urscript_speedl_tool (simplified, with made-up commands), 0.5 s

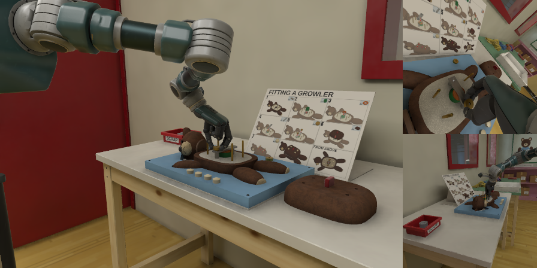R 46 238 968, -1 100 1, 95 1 -33, 16, tips 12 30 124, 23 59 124, 6 64 125, -11 43 56, -22 42 51. Base. Camera 308, 0 20 98, 100 2 0

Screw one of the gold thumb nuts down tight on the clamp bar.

speedl(in_tool([-0.001, -0.001, -0.001, 0.00, -0.01, 0.25]), a=5)
rq_move(252)
set_thumb([0.003, -0.001, 0.001])
set_index([0.001, 0.002, 0.001])
set_middle([0.000, 0.000, 0.000])
set_ring([0.000, 0.000, 0.000])
set_little([0.000, 0.000, 0.000])
set_base([0.000, 0.000, 0.000])
